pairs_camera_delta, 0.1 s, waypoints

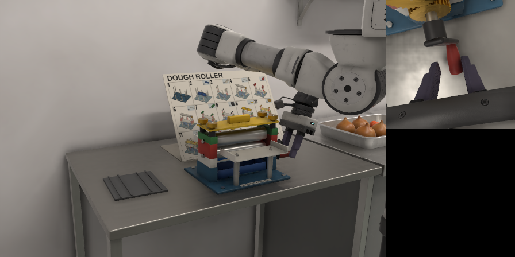R 295 74 1157, -31 95 8, -45 -22 86, 34. Base. Camera 400, 0 -97 -25

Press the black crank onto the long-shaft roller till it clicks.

position x=+4 y=+8 z=-7 rotation rx=+0.0 ry=+0.0 rz=-0.1 grip=-1 | base forward=+0 left=+0 turn_left=+0.1
